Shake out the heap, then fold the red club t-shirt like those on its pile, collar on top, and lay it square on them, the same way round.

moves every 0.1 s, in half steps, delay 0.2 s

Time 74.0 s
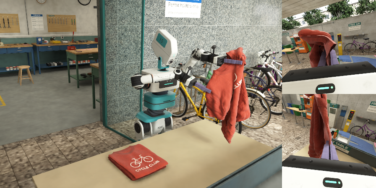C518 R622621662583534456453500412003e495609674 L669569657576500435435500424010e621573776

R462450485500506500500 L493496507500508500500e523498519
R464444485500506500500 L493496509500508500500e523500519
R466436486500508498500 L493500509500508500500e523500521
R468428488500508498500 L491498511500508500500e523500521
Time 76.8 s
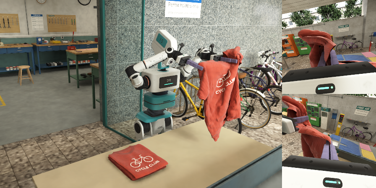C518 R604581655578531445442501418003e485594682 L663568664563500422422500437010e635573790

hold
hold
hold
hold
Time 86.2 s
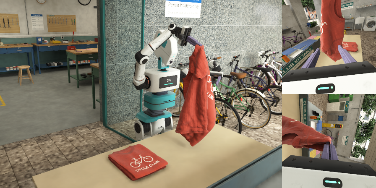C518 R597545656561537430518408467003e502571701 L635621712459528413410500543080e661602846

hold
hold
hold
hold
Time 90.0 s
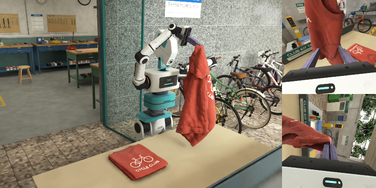C518 R597545656561537430518408467003e501571701 L594629694509536407400500491080e654592790

L445514463502474500500e394486418
R500498500 L451512468502478500500e407494436
L465508477502484500500
L480504487500490500500
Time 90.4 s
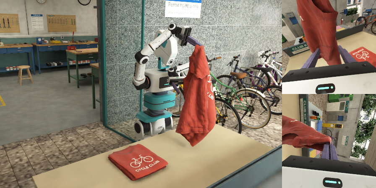C518 R597545656561537430518408467003e502571701 L582632685528537411405500470080e632587769

L493502495
hold
hold
hold
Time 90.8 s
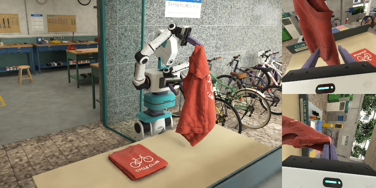C518 R597544656561537430518408467003e502571701 L577633682536537415408501461080e621587762

hold
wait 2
L505504489
L509510477
L513514464500500502500
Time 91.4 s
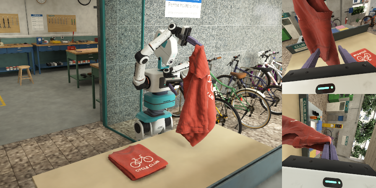C518 R597545656561537430518408467003e502571701 L577633682536537414408501462080e621587762

L514516456
L516518453
L516518455
L513512464
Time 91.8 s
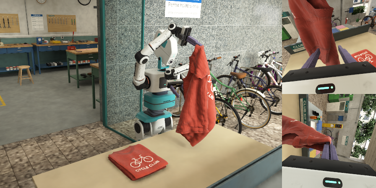C518 R597545656561537430518408467003e502571701 L580636674536538415408500462080e622590760

L509508477
L505504489
hold
hold
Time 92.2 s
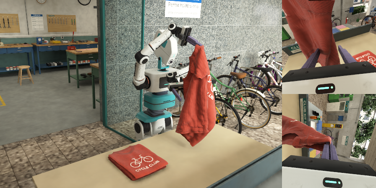C518 R597545656561537430518408467003e502571701 L583639666536538415408500462080e623593758

L500500500
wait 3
L500500500500500500460
L500500500500500500460
L500500500500500500460
hold
L500500500500500500460
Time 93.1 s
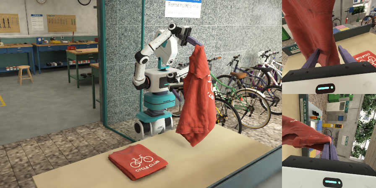C518 R597545656561537430518408467003e502571701 L583639666535538414408500462080e623594758

L500500500500500500460
L500500500500500500490
L500500500500500500495
hold
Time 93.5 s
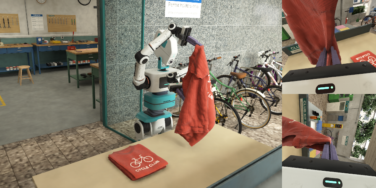C518 R597545656561537430518408467003e502571701 L583639666535538414408500462007e623594758

L500500500500500500483
hold
hold
hold
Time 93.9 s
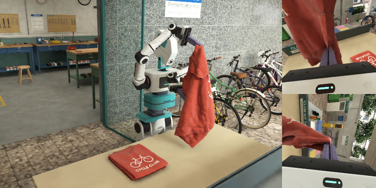C518 R597545656561537430518408467003e502571701 L583639666535538414408500462002e623594758

hold
hold
hold
R498500500 L512496515501502496500
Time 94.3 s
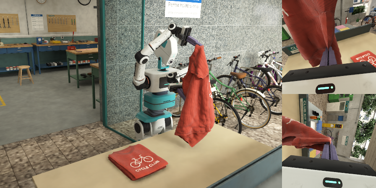C518 R597545656561537430518408467003e502571701 L583639666535538414408500462002e623594758

R496502503 L529494532505502491500e524480525
R494504503 L545490546507502489500e533472538
R490506503 L554486553508502485500
R490508503498500502500 L556482555508502483500
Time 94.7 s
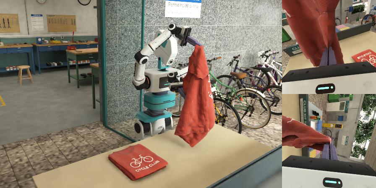C518 R597545656561537430518408467003e501571700 L585639668535538414407502463002e626592761

R490508503 L556480555508502483500
R490506501 L556476553508502483500
R488506502 L555474549510502483500e532474560
R488508504 L555472545510502483500
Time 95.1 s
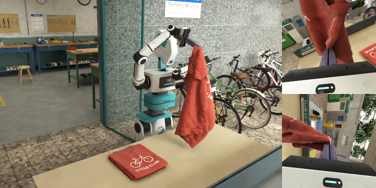C518 R595547657561537430519407468003e498572699 L598635681538538416408517466002e635586772

R488510504498500502500 L553470545508502483500
R490510503 L552470543508502483500
R490510503 L552468539509502481500
R488510504500500502500 L551464535511504478500e521488568
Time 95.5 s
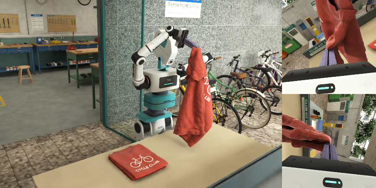C518 R593548657561537430520407468003e495573698 L610629692541538417410531469002e644582786

R486512502 L551460535513506478500
R486512504500502502500 L553456535515508478500
R486514504501502504500 L553450533517508476500
R484516502 L555446531517506476500
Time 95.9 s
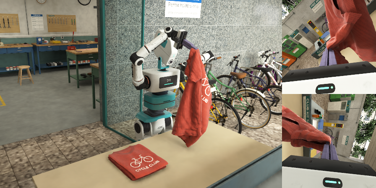C518 R591551658560538430521408468003e492574697 L620622699544538419414545474002e649581801

R484516502503500504500 L552444529517506476500
R484516502 L548440528517508476500e506502556
R486516504500502502500 L548438526515508476500e503502550
R484516504501502504500 L545436522515508474500e501502540
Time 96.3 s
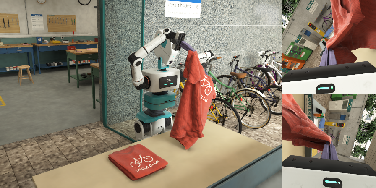C518 R587554659559540429522408467003e490575696 L633609707547540421424564488002e654582815

R484514504 L541436521517508474500
R486514504 L535438517517508476500
R488514504500500502500 L528440514517508476500
R489514506503502504500 L524442513517510477500
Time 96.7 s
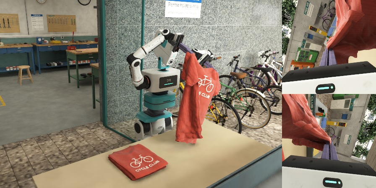C518 R584558660557541429524409466003e487576696 L643595713549541423437577501002e654582824

R489512506503502506500 L522442513519510479500
R489512506503502504500 L522440511519510479500
R489512506503502504500 L517438510519510477500
R489512506503502504500 L515438508519510477500e489486479
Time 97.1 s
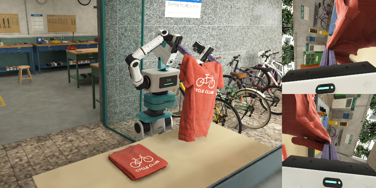C518 R581561661556543429526410465003e485577695 L649582716550543425451585517002e652581826

R489510506503502504500 L513440506517508479500
R493508505 L510454503514506484500
R494506503 L504468501511506488500
L500484502
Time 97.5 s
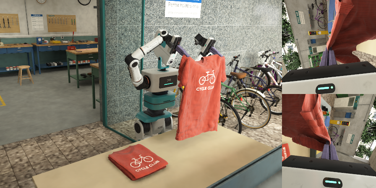C518 R579563662554546429527411463003e484577695 L653569718552546428466588533002e649577822

hold
R500500500 L502498500500500498500
hold
L500500500
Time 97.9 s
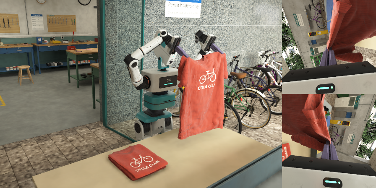C518 R578564662553546429527411463003e483577695 L653565718552547429471588538002e647575820

hold
hold
hold
hold
